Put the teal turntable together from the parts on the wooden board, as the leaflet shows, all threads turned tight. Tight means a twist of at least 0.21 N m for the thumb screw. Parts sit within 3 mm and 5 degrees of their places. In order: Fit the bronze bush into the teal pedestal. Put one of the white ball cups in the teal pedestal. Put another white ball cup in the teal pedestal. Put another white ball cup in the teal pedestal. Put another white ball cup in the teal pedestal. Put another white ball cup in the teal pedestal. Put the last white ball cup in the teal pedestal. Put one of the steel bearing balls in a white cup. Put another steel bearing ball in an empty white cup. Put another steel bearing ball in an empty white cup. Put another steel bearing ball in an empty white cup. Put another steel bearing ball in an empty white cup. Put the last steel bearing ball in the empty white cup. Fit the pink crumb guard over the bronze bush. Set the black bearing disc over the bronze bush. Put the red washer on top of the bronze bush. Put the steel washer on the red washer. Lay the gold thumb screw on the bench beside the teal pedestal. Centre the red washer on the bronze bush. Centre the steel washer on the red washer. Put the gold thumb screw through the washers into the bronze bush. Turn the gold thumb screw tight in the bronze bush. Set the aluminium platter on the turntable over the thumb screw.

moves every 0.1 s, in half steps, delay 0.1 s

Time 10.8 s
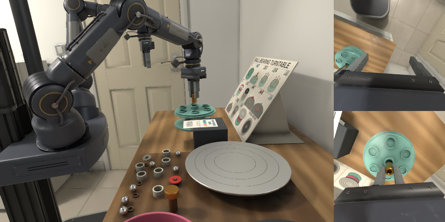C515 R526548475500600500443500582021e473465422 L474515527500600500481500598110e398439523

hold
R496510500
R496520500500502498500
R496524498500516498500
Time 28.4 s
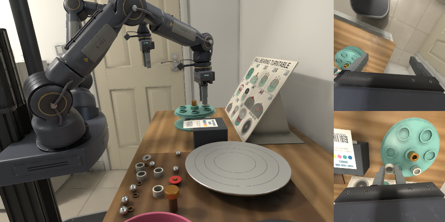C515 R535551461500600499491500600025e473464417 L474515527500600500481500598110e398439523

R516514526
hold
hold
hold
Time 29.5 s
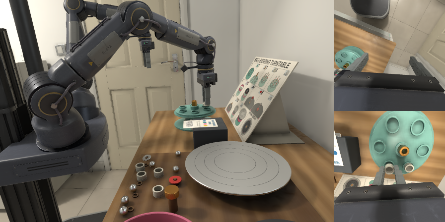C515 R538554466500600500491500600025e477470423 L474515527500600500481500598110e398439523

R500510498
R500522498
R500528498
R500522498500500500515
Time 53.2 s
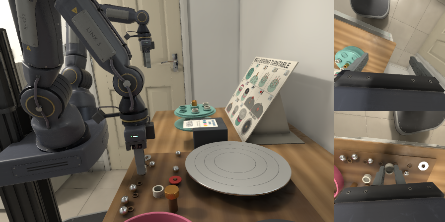C515 R478568376500600500492500600024e438442373 L474515527500600500481500598110e398439523

R535470604
R533472604
R535472606
R535474608
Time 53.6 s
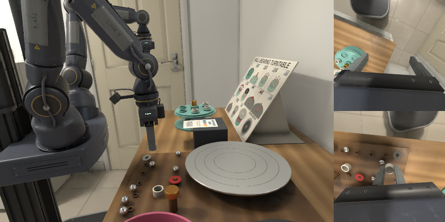C515 R484563395500600499491501600024e440441378 L475515527500600500481500598110e398439523

R535474608
R535474606
R535474604
R535474604
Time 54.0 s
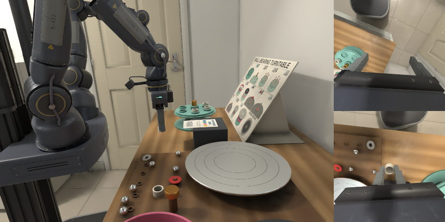C515 R491557417500600499491501600024e446442387 L474515527500600500481500598110e398439523

R535474606
R535474606
R535476606
R535482606
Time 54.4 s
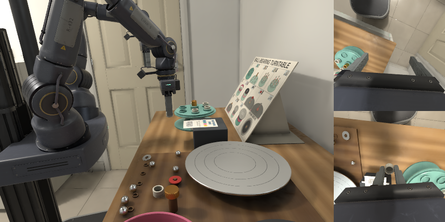C515 R499552439500600499491501600024e452445399 L474515527500600500481500598110e398439523

R537488608
R537496606
R537500606
R533506604
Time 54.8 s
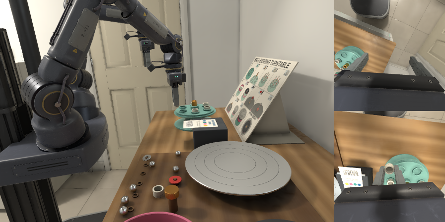C515 R506550461500600499492501600024e459450414 L474515527500600500481500598110e398439523

R533510598
R523516570
R513516542
R506510518
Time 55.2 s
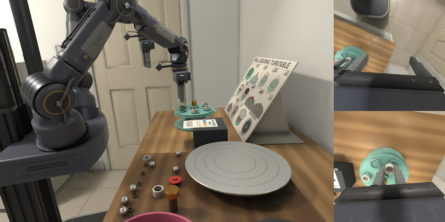C515 R513552481500600499491501600024e465460428 L474515528500600500481500598110e398439523

R502502504
hold
hold
hold
hold
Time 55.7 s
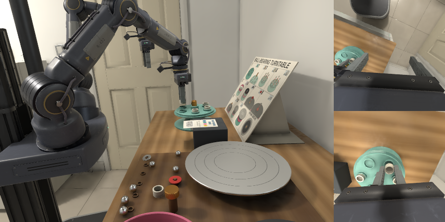C515 R514554483500600500491500600024e466462430 L474515528500600500481500598110e398439523

R498498496
hold
R498498496
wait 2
R498512498
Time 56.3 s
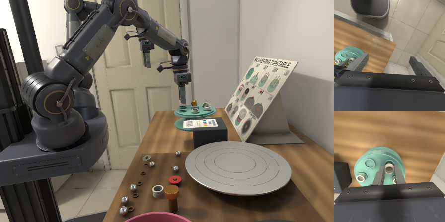C515 R514553483500600500491500600024e466462430 L474515528500600500481500598110e398439523

R500524498
R500528498
R500522498500500500516
R498514498
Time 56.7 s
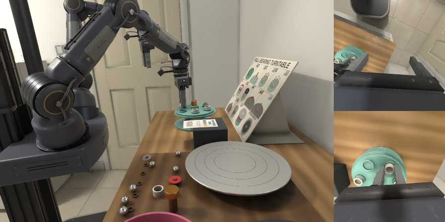C515 R514558483500600500491500600024e467463431 L474515528500600500481500598110e398439523

hold
hold
hold
hold
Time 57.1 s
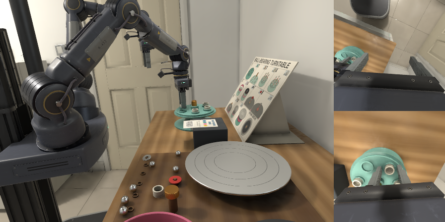C515 R514559483500600500491500600040e467464431 L474515528500600500481500598110e398439523

R498494498
R498480498
R498464492
R492448470
R487444440
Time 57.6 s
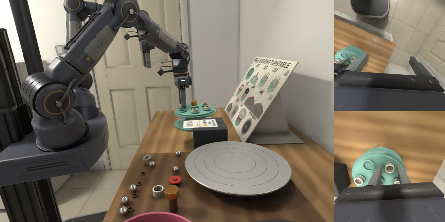C515 R514556482500600500491500600040e466463430 L474515528500600500481500598110e398439523

R481464410
R477488390
R476504382
R474508380
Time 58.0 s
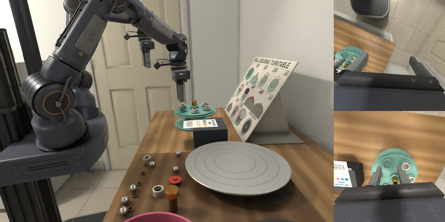C515 R510549467500600500491500600040e461453418 L474515527500600500481500598110e398439523

R474512382
R474512382
R476510386
R476510382
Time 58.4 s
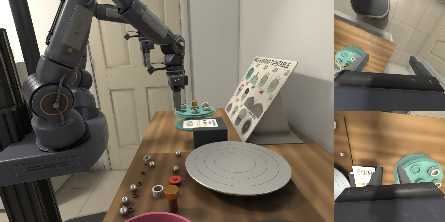C515 R506551443500600500491500600040e456447402 L474515527500600500481500598110e398439523

R476510384
R474512380
R474514382
R476516386
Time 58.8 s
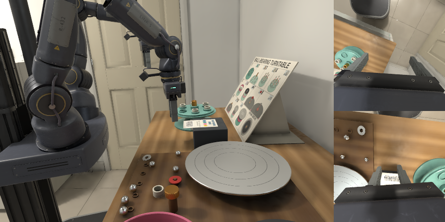C515 R500554416500600500491500600040e448443386 L474515527500600500481500598110e398439523

R476520384
R476522384
R476522386500500500500
R475522388
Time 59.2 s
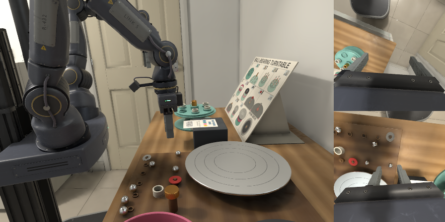C515 R496558392500600500491500600040e443443377 L474515527500600500481500598110e398439523

R474524384
R476524386
R475524390
R477526394
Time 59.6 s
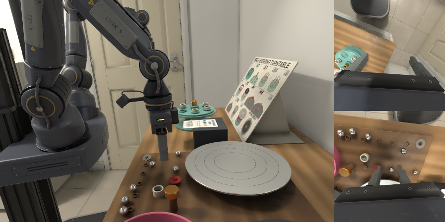C515 R491563372500600501491499600040e441444372 L474515527500600500481500598110e398439523

R483526422
R489524452
R494514480
hold
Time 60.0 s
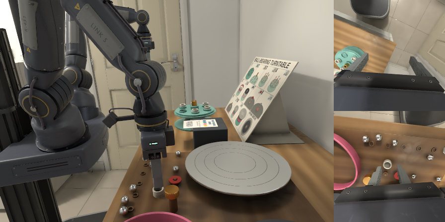C515 R488568355500600501491499600040e443446367 L474515527500600500481500598110e398439523

hold
hold
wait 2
R498500504
hold
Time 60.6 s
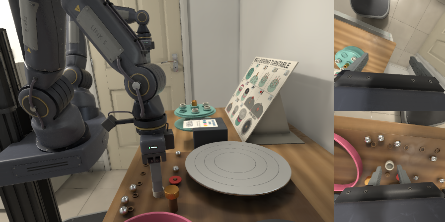C515 R488569354500600500491500600040e444446367 L474515527500600500481500598110e398439523

hold
R500498500
hold
R498500500
R498508500
R498518500
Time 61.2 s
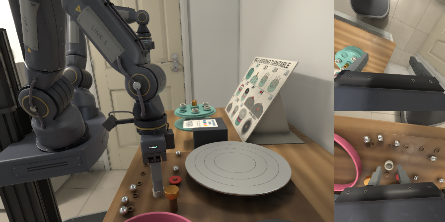C515 R488569355500600500491500600040e444447367 L474515527500600500481500598110e398439523

R498524500
R498524498
R498514498
hold
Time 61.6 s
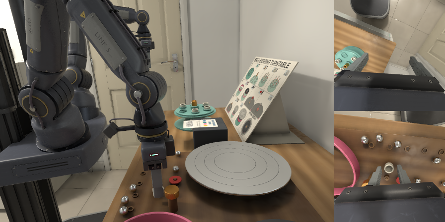C515 R488574355500600500491500600040e448449366 L474515527500600500481500598110e398439523

hold
R498498500500500500460
hold
hold
hold
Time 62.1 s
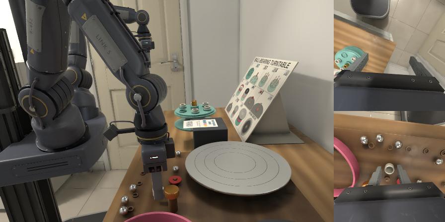C515 R488574354500600500491500600040e448449366 L474515527500600500481500598110e398439523

hold
hold
R498496502
R500484506
R502470516
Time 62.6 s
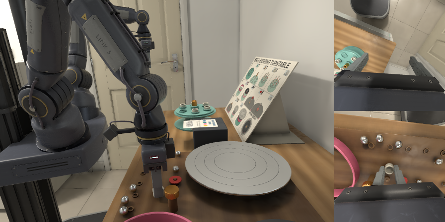C515 R488574355500600500491500600024e448448367 L474515527500600500481500598110e398439523

R507458544
R515454574
R519458596
R521464602
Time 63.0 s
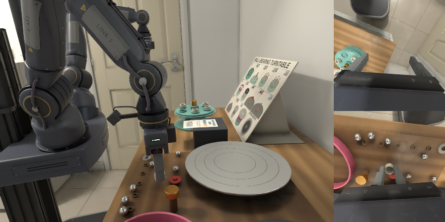C515 R490567363500600500491500600024e443445370 L474515527500600500481500598110e398439523

R523468606
R523468608
R521468606
R521470606
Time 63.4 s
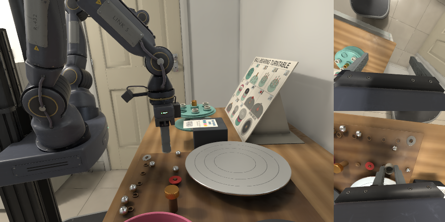C515 R495560384500600500491500600024e443443376 L474515527500600500481500598110e398439523

R523470608
R523472606
R523474608
R521480608
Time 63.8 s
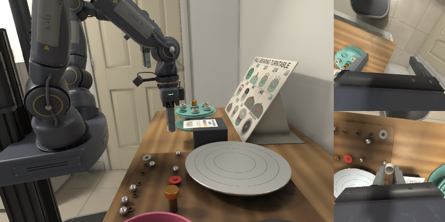C515 R499554406500600500491500600024e446443383 L474515527500600500481500598110e398439523

R523484610
R523488610
R523490610
R523492608
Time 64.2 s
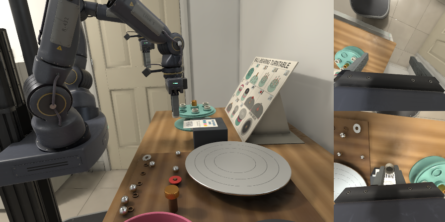C515 R504550429500600500491500600024e452444394 L474515527500600500481500598110e398439523

R523494610
R523500606
R521506604
R521512600
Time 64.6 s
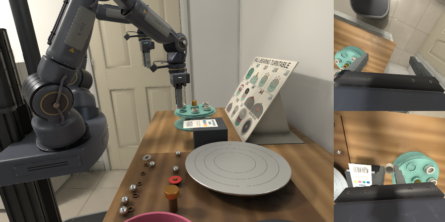C515 R509550452500600500491500600024e459449408 L474515527500600500481500598110e398439523

R515516572
R507516542
R502510518
hold
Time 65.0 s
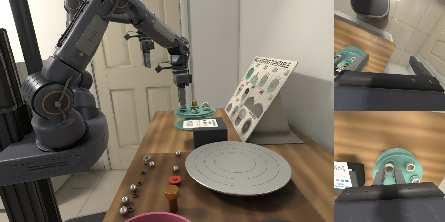C515 R512553468500600500491500600024e464455420 L474515528500600500481500598110e398439523

R500500498
hold
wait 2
R498498496
R498498494
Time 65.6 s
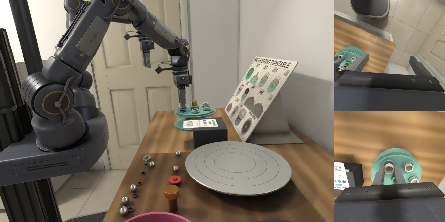C515 R512553468500600500491500600024e464456420 L474515527500600500481500598110e398439523

hold
hold
hold
R500510500
R500522500
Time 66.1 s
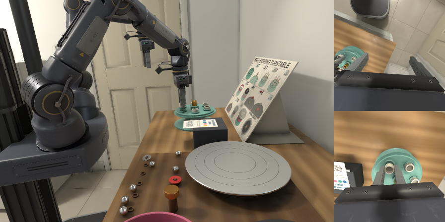C515 R512553468500600500491500600024e464456420 L474515527500600500481500598110e398439523

R500530500
R500526498500500500516
R500514498
R498504498
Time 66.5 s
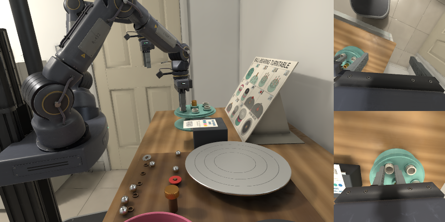C515 R513559468500600500491500600024e466458421 L474515527500600500481500598110e398439523

hold
R498496496
R496484490
R494470478500500500493
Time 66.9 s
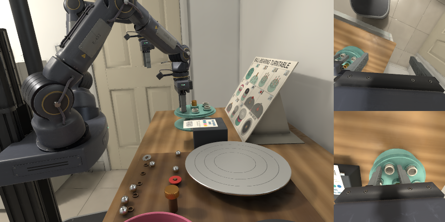C515 R513559468500600500491500600040e466458421 L474515527500600500481500598110e398439523

R491464448
R487468414
R483478390
R480490384
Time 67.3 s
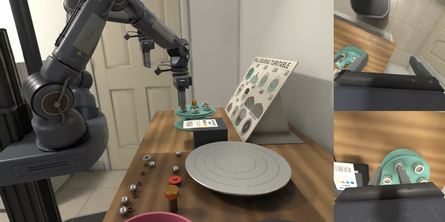C515 R511553458500600500491500600035e462452413 L474515528500600500481500598110e398439523

R480502384
R480508382
R482514384
R482516384
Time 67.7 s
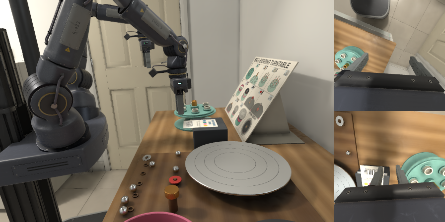C515 R507553435500600500491500600033e457447398 L474515527500600500481500598110e398439523

R480518384
R479522388
R483538398
R487554418
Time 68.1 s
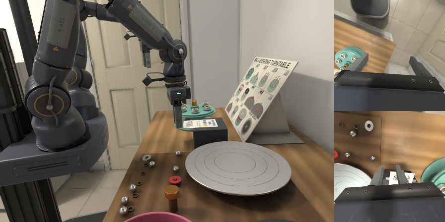C515 R504557411500600500491500600033e452445386 L474515527500600500481500598110e398439523

R491556448
R492544474
R498522494
R498508498
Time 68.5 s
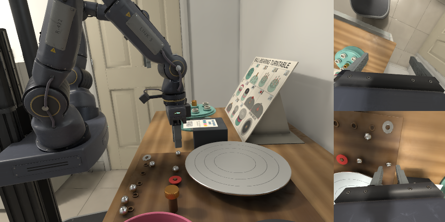C515 R502567399500600500491500600033e456448383 L475515527500600500481500598110e398439523

hold
hold
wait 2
R498498502
hold
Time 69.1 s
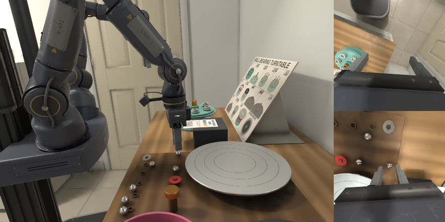C515 R502569399500600500491500600033e457448384 L474515527500600500481500598110e398439523

hold
hold
R498512500
R498524500
R496532498
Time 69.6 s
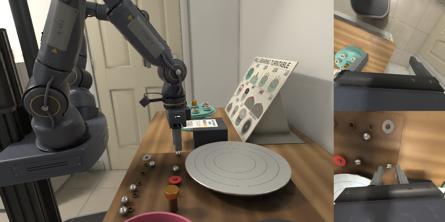C515 R502570399500600500491500600033e457448384 L474515527500600500481500598110e398439523

R496528498
R496516500
hold
hold
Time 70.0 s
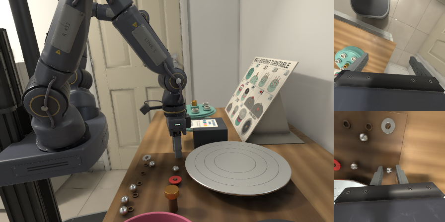C515 R502575399499600500491500600033e461451385 L474515527500600500481500598110e398439523

R500498500500498498467
hold
hold
hold
hold
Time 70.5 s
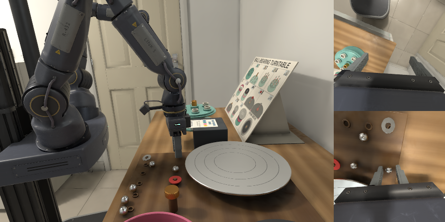C515 R502575399500600500490500600027e461451385 L474515527500600500481500598110e398439523

hold
R498496500
R500480500
R502460504
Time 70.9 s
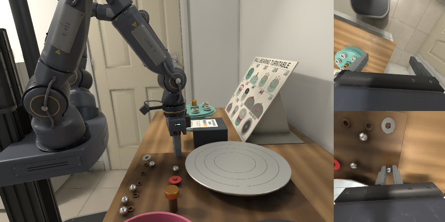C515 R502574399500600500490500600016e460450385 L474515527500600500481500598110e398439523

R508430518
R514410536
R525416562
R537436584
